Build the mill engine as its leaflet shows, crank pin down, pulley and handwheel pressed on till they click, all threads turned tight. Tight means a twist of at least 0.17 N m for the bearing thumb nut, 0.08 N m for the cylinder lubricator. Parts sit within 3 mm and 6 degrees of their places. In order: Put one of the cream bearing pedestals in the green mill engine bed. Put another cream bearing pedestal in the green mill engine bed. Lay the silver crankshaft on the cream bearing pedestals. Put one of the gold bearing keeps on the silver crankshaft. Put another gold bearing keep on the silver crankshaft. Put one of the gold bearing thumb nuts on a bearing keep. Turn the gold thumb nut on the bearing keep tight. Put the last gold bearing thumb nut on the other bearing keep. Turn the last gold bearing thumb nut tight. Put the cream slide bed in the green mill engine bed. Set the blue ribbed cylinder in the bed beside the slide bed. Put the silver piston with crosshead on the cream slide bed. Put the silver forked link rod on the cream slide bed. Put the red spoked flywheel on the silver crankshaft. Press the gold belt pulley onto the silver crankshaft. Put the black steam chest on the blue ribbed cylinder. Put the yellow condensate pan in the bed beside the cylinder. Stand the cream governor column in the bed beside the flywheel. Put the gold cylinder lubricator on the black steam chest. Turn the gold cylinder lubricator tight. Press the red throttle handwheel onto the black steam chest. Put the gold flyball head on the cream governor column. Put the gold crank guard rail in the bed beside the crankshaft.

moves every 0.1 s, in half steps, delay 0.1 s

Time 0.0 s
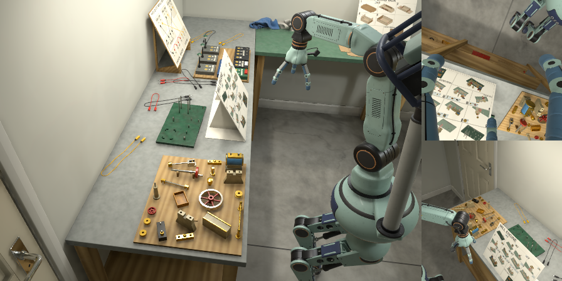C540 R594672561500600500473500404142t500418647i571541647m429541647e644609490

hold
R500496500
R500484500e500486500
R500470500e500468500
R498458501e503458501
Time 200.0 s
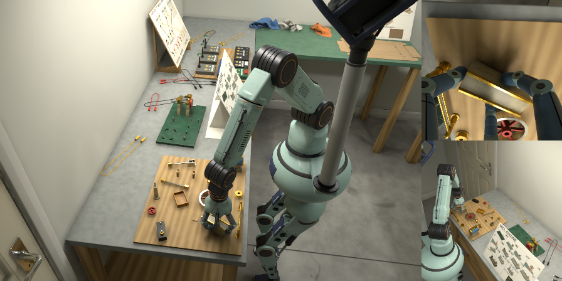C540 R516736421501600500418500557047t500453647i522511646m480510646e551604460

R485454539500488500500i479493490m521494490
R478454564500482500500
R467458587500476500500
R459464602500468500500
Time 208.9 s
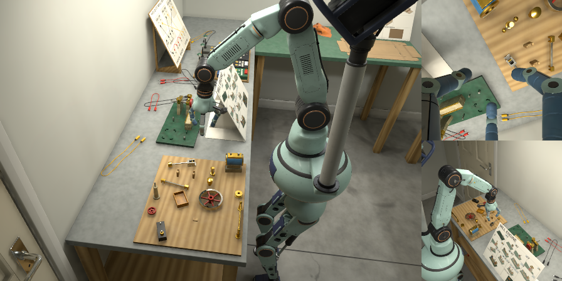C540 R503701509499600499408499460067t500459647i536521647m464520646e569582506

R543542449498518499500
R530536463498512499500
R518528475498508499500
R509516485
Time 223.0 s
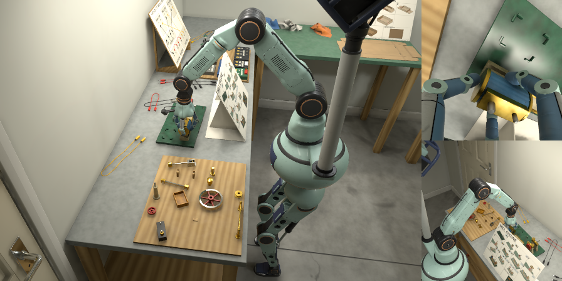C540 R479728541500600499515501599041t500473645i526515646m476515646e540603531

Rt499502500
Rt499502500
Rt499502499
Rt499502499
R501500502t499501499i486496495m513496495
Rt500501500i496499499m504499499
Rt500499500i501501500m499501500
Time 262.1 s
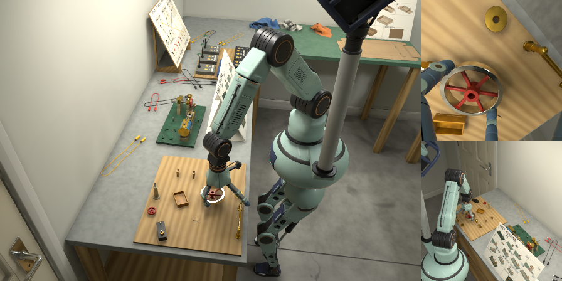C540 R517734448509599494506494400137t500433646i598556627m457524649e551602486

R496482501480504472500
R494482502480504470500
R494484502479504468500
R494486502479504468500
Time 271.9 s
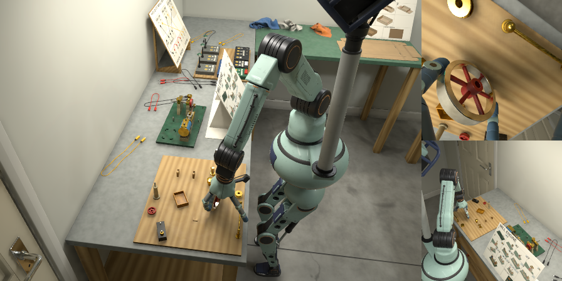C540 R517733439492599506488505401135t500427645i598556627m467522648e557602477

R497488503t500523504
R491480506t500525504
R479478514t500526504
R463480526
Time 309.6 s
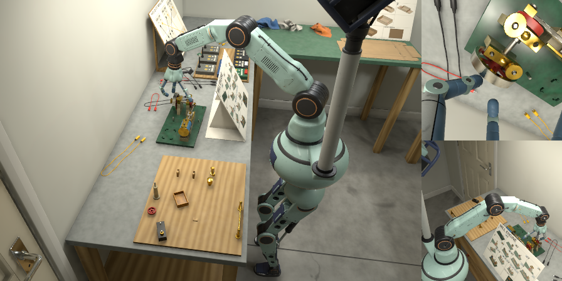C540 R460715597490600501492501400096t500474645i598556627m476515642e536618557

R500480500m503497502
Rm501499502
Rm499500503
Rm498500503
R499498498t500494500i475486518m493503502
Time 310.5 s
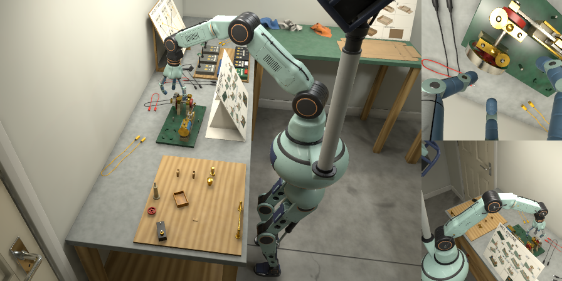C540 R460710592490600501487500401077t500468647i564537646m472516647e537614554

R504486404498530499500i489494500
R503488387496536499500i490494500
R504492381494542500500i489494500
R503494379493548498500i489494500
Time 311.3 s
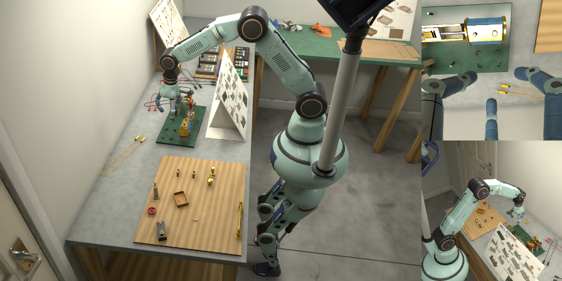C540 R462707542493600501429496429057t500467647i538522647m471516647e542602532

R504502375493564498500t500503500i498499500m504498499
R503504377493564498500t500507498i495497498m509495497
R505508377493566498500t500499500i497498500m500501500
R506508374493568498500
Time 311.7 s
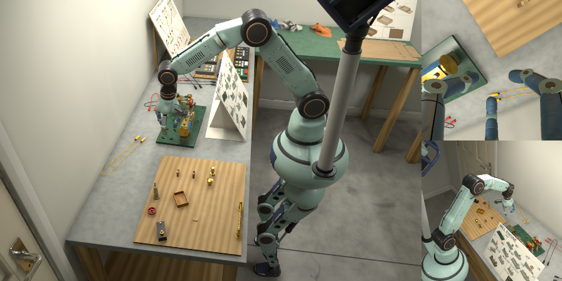C540 R464707515494600501405495471045t500472646i530518646m477513645e542600520

R504508375495566497500t500496501
R503510377496566499500
R505514377496566499500
R505514377496566499500m499500500
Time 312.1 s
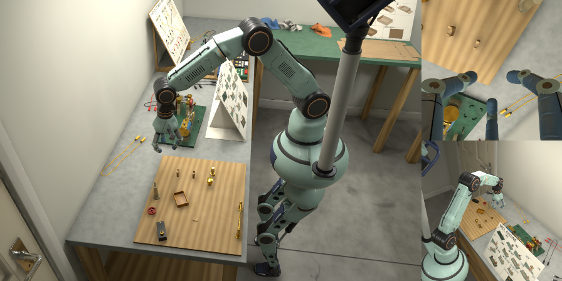C540 R465710487496600501402496521050t500467647i529517647m472517647e541603508

R505514377496564499500
R504516375496562499500
R503520379496558499500
R504524381496556499500
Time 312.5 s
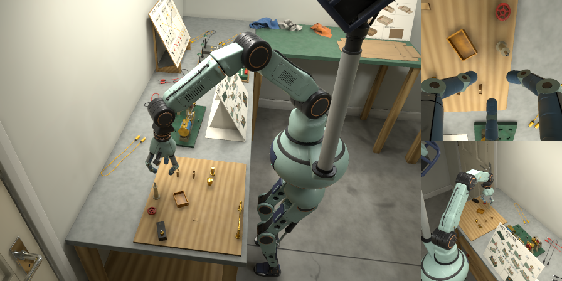C540 R466713460498600501423497564050t500467647i529517647m472516647e538610495

R503526379498554499500
R505530379498550499500
R505536385498544499500
R504538398498538501500
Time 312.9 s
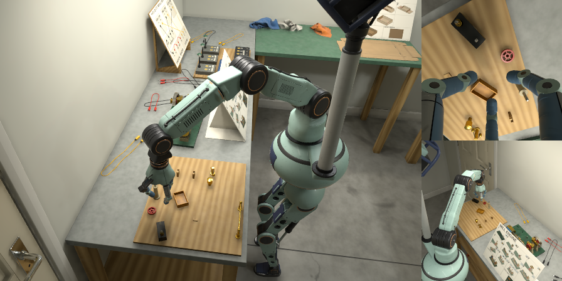C540 R467719433499600501454499589050t500467647i529517647m472516647e535623480

R504538412498530501500
R502536431498522501500
R501534450498516501500
R500528469498510501500
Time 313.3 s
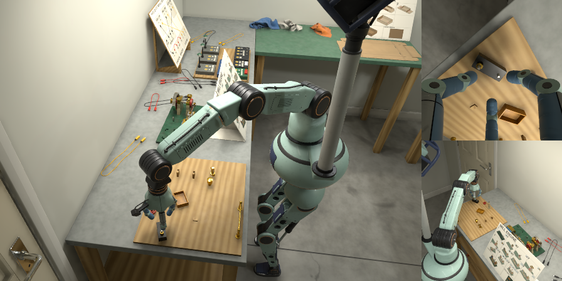C540 R468727416500600501473499596050t500467647i529517647m472516647e534639468

R500516484
hold
hold
hold
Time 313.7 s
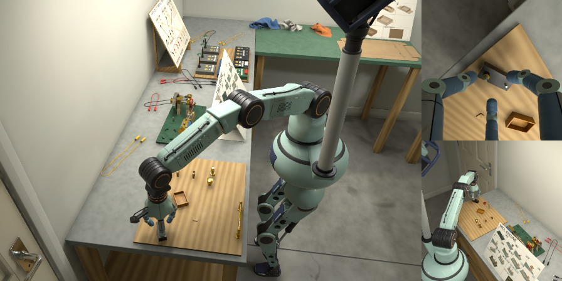C540 R468730413500600501476499597050t500467647i529517647m472516647e533645466

R500512500
R499526498498502499500
R499534498
R500536500500500500500
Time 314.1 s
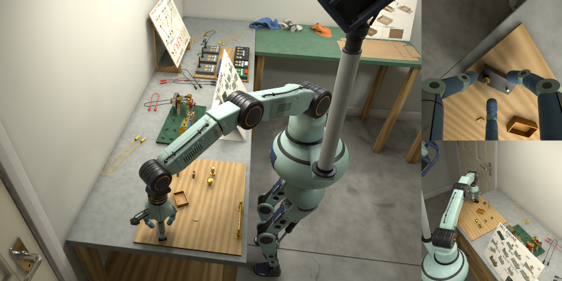C540 R468735412500600500477501597050t500467647i529517647m472516647e533648466

R500530500
R500524500
R500512500
hold
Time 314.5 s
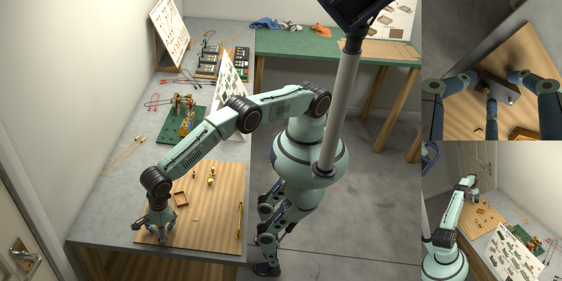C540 R468740413500600500477500597050t500467647i529517647m472516647e532651465

hold
Rt500505500i496498500m504497500
hold
Rt500505500i496498500m504498500
Rt500500499i496498500m504498500
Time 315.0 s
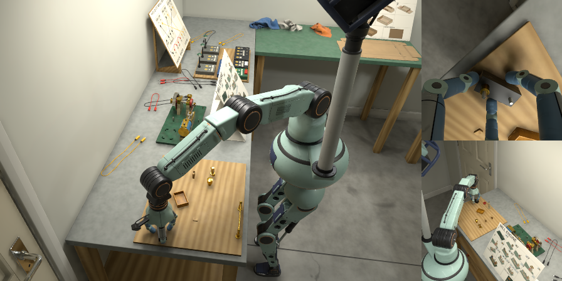C540 R468740412500600500477500597044t500471647i526515647m474515647e532650465

Rt500499500i496497500m504498500
Ri496497500m504498500
Ri496497500m504498500
Ri496498500m504497500
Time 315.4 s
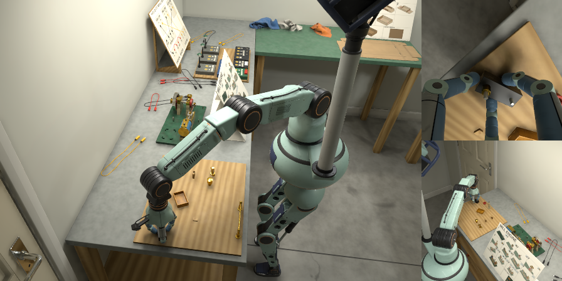C540 R468740413500600500477500597037t500471647i522512647m479512647e532650465

Rt500502499i497499499m503499499
Rt500506498i493497497m507496497
Rt500510497i488494494m512494494
Rt500511496i486493493m514493493
Rt500509497
hold
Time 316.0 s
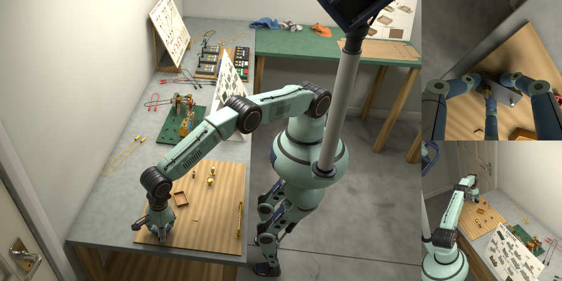C540 R468740412500600500477500597030t500475645i520510646m481510646e532650465

hold
R501480504500498500500
R501460512500492500500m514494494
R503444528500484500500
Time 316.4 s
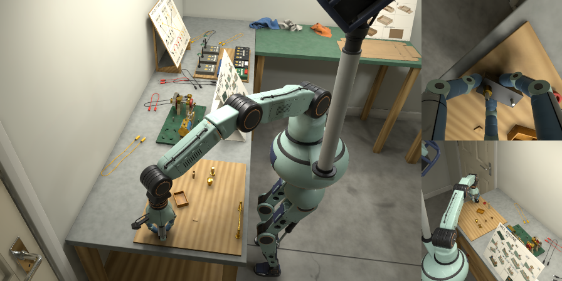C540 R468737413500600500475500597030t500475645i520510646m481510646e532649465

R504436547500474500500
R506430571500460500500
R508432593502450499500i486495494m514495494
R510440607502440499500
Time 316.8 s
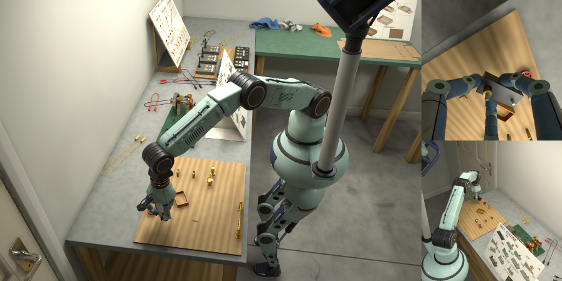C540 R469724425500600499453500588030t500475645i520510646m481510646e534632472

R510450615500432500500
R509460622502428499500
R510468624502424499500
R511476621502422499500i485496494m514496494
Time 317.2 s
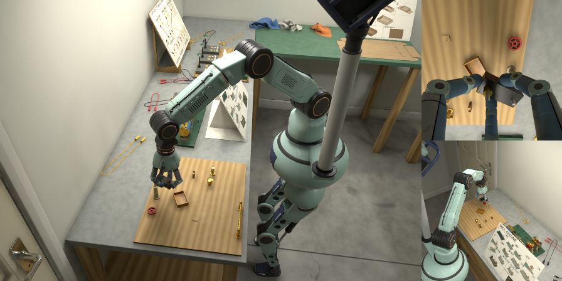C540 R471713451499600499415500553030t500476645i520510646m481510646e539613487

R510482617502422499500
R508486618502420499500
R508488618502422501500
R510490617502422501500
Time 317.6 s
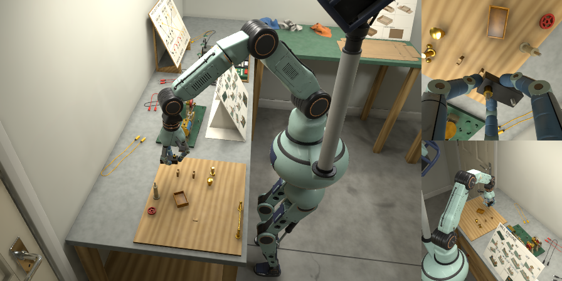C540 R474710477500600498400499496030t500476645i520511646m481511646e543602501

R511492619504420499500
R509496622504420499500
R510500624502424499500
R510500626502426499500t500506498m515496494
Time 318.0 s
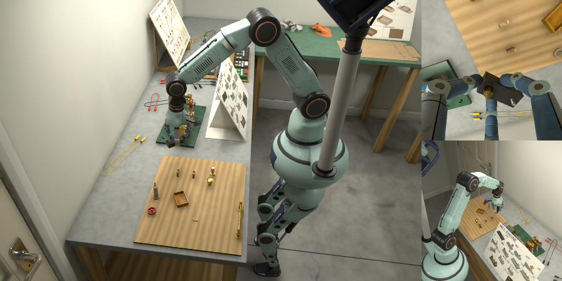C540 R476708503500600499420499441030t500476645i520511646m481511646e547597513

R511502627502428501500
R510504624502436501500
R510506617502444499500
R507508597502458499500t500505498i484496493m516496493
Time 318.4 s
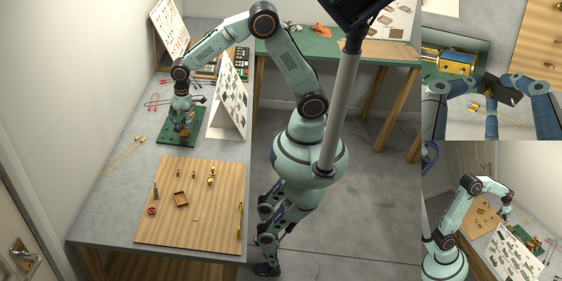C540 R478709530500600499459499409030t500476645i520511646m481511646e549595524

R507508581502468499500
R504506563502478499500
R503504545502486501500i485497494m515496494
R501502520
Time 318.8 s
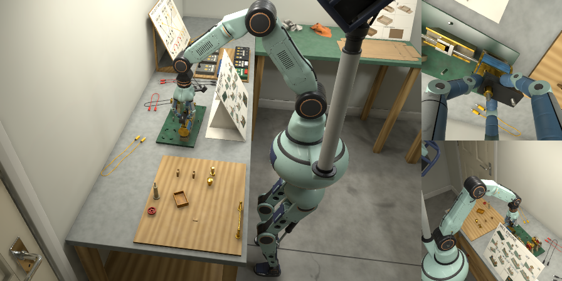C540 R479711547500600499480499402030t500476645i519511646m481511646e548596532

R502500506
R500500500502500499500i485496494m516496493
hold
hold
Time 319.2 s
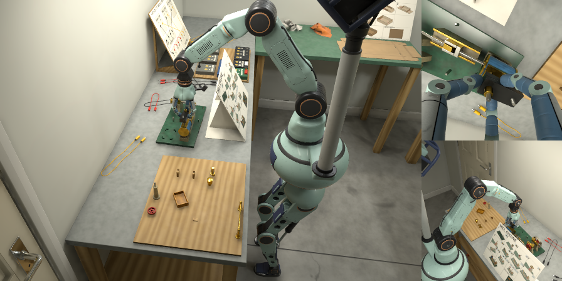C540 R480711548500600500482500402030t500477645i519512646m481511646e548596533

Rt500504498
R501504502498498501500
R502508501496498501500t500504499
R503510503494498502500
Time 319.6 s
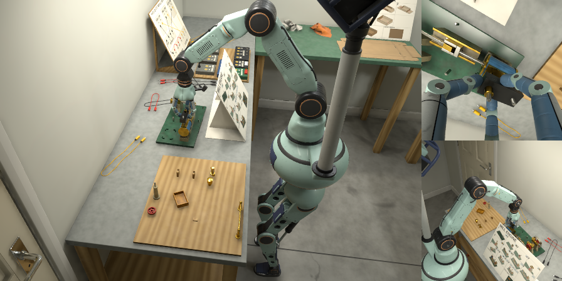C540 R480712548500600499483499402030t500476645i519512646m481511646e548597533

R503508503494498500500
Rm516497493
R500502500
R500504500t500503499
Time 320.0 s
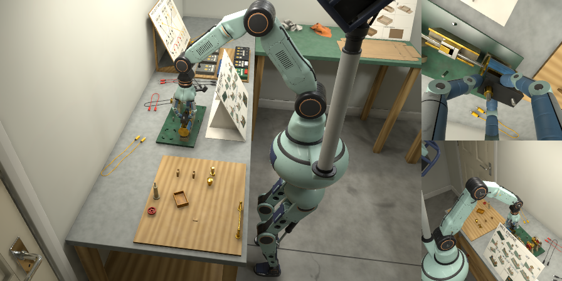C540 R480713549500600496484496401030t500476645i520512646m481512646e547597534

R500508500i485497493
R500510500
R500510500
R500510500i484497494
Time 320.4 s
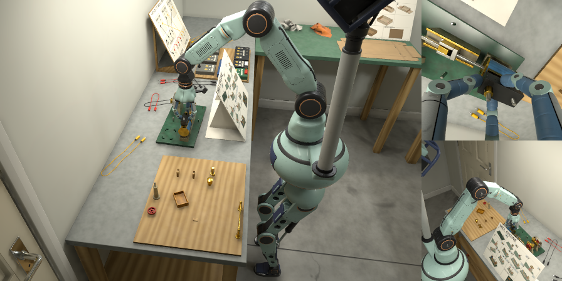C540 R480715549500600496484496401030t500476645i520512646m481512646e547598535

R500508500
R500508500
R500510500
hold
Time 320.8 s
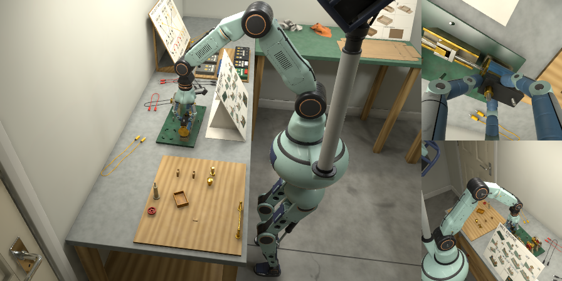C540 R480717549500600496484496401030t500476645i520512646m481512646e546599535

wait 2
Rt500502499i488497495m512497495
Rt500501500i496499499m504499499
Rt500499500i501501500m499501500
Rt500497500i503502500m498502500
Rt500495500i504503500m496502500
Rt500494501i506503500m493504500
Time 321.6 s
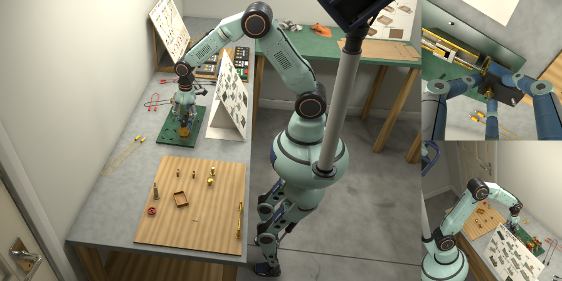C540 R480717549500600496484496401035t500474645i522513646m479513647e545599535

Rt500496501i504502500m494503500
Rm497501500
hold
R500488500t500499500
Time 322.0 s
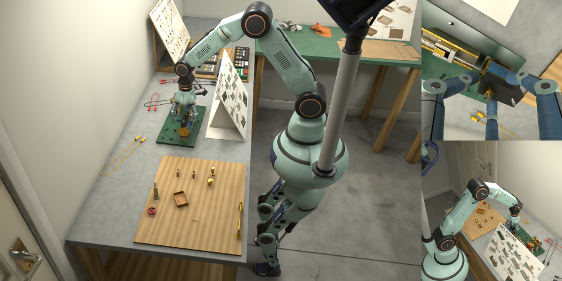C540 R480718549500600496484496401046t500470646i527516646m473516647e545599535

R500476500
R502464499
R500456500
R500456500
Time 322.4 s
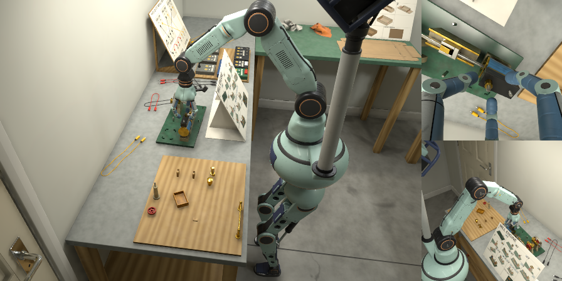C540 R480710549500600496483496401047t500469646i527516646m473516647e549596534

R500464500
R500478500
hold
hold
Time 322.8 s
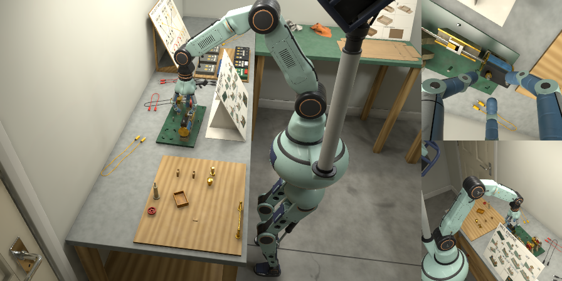C540 R480705549500600496483496401047t500469646i527516646m473516647e551594533

Rt500492501i497498501m503498501
Rt500490502
Rt500490501m503498501
Rt500490501i497498501m503498501
Rt500490501i497498501m503498501
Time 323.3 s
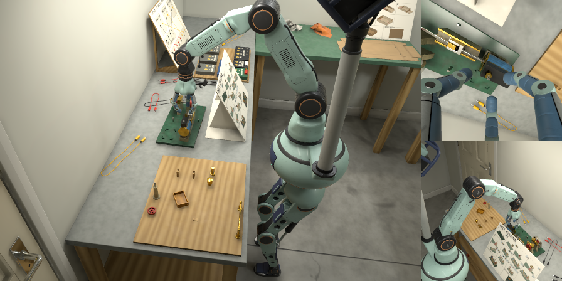C540 R480705549500600496484496401049t500458648i524514647m476514648e551594533

Rt500490500i497498501m503498501
Rt500490499i497498500m504498500
Rt500491499i496498500m505497499
Rt500491499i496497500m505497499
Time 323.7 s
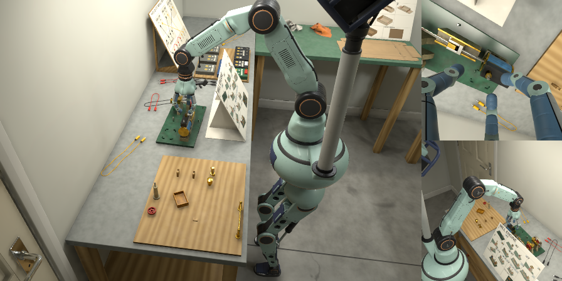C540 R480705549500600496484496401052t500445648i520512648m480512649e551594534

Rt500494499i496497499m505497499
Ri495497499m505497499
Ri495497499m505497499
R499498496i496498499
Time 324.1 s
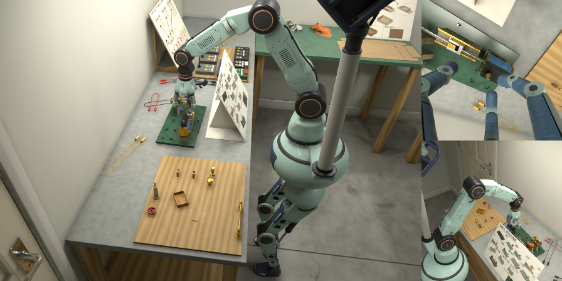C540 R480705549500600496484496401048t500438647i515509648m486508647e551594533

R499492482500502500500
R499486463500506500500
R497488443500512500500
R497494424500516500500
